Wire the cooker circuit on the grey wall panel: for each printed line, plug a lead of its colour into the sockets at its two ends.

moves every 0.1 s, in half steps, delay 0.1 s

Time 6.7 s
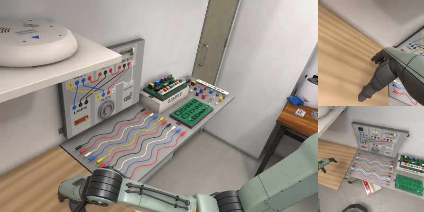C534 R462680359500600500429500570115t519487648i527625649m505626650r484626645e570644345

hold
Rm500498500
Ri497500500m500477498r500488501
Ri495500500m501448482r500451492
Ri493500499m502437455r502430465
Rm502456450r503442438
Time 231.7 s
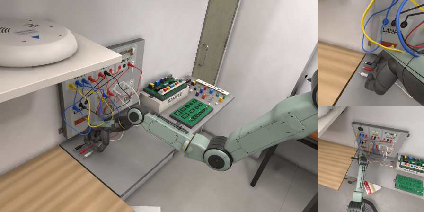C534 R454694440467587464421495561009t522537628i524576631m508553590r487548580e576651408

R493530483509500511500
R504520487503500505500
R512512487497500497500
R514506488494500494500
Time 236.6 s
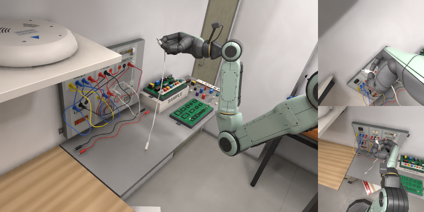C534 R514586472406524475476508597000t522542628i525566631m508554575r486552567e596652427

R538614554457526489500i501495497
R537616549456526488500
R535620542452524487500t501506497
R532624531449520488500
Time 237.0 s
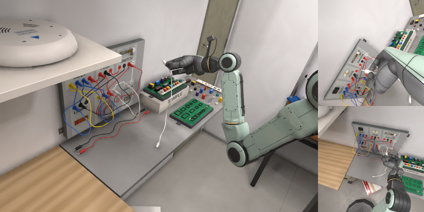C534 R522611485404525485497542591000t522542628i525566631m508554575r486552567e604657420

R528624525449518490500
R523626526447516488500
R501606532449514488500
R468576540454510488500
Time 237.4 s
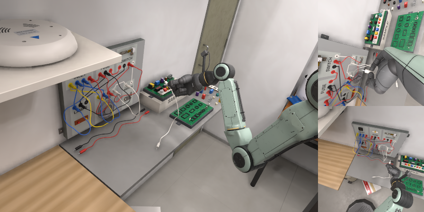C534 R528640492405528488513574566000t522542628i525566631m508554575r486552567e608659417

R446556546456506486500
R438540545462502488500
R435522540469500490500
R436512538474500490500
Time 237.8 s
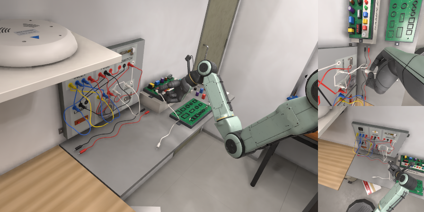C534 R518654501407532482523590537000t522542628i525566631m508554575r486552567e600652430

R432508542480500491500
R430506549485500495500
R434504550492500498500
R444500545
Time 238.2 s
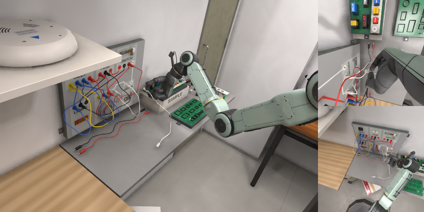C534 R503657510409533476528594521000t522542628i525566631m508554575r486552567e589639444

R461498532
R478496518503502499500
R491496510
Rt500505498
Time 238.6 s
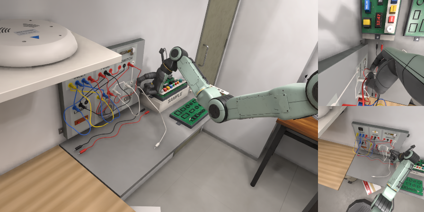C534 R493657517409534475529594520000t522542628i525566631m508554575r486552567e582630450

Rt500503499i500496499m500500501
R500500500m500499503r500499502
Rm500499504r500499503
Ri501496498r500499503
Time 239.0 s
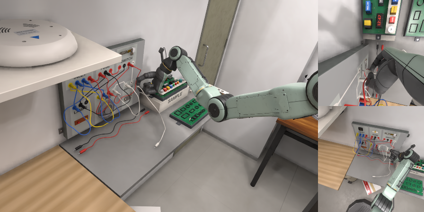C534 R493657518409534476529593520000t522542629i525567631m508554577r487552568e582630450

R496500501m500500502r500499502
R489502501
R487502502
R491500503
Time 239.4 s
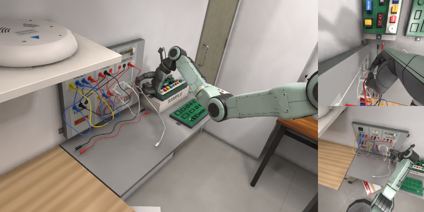C534 R492657518409534476529593521000t522542629i525566631m508553580r487550571e581629450

R498498508
R501498511m500500501r500500501
R501498511t501504499
Rt502505498i501495497m500500499r500501499
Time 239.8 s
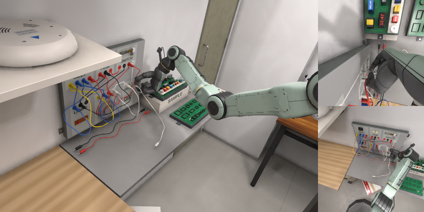C534 R491657519409534476529593521000t521542629i525566631m508553580r487550571e581628452

Rm500500497r500501497
Rt501503499i500496498m500500498r500500498
Rm499500500r500499500
Rm500500502r500499502
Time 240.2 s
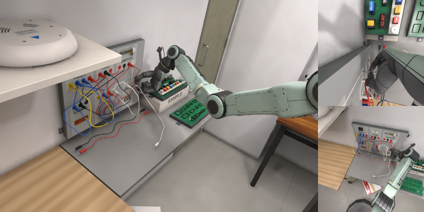C534 R491657519409534476529593521000t522542629i525566631m508553578r487551569e580627452

Rt501505498i501495497m500500501r500500501
R497500501m500500499r500501499
Rm500501498r500501498
R497500501t501506498i501494497m500501497r500501498
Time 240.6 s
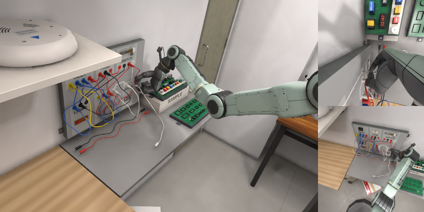C534 R491657520409534476529593521000t521542629i525566631m508553579r487550570e580627452

R497500503t501505498
Rt501506498r500501499
R497500503t502507497i502493496
R495500503t502508497i502492496
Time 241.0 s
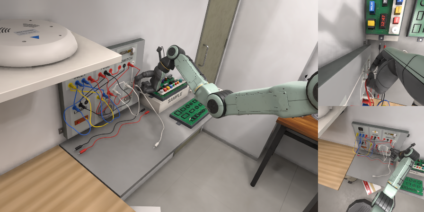C534 R490657520409534476529593521000t521542629i525566631m508554576r486552568e580626452

R494500505t502509496r500500499
R494500506t502509496i501490495m500500499
R494500505t502510495i501489494
hold
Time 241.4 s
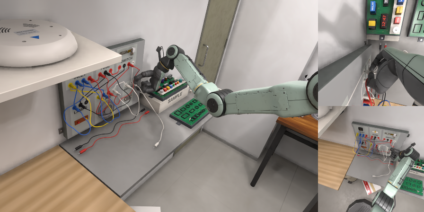C534 R490657520409534476529593521000t521543629i525567632m508554576r487552567e580625453

hold
R495502503t503513494i503487492m500500501r500500501
Rt504520489i504480487r500499501
R494500505t505525485i504476482
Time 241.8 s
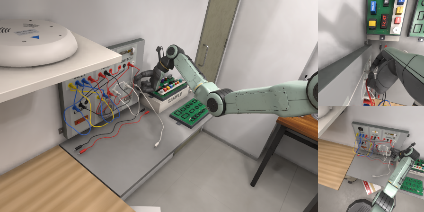C534 R490657521409534476529593521000t521543629i526567632m508554576r487552567e580625453

hold
R492502504i504475481r500501499
R490502505m500500499
R489502507
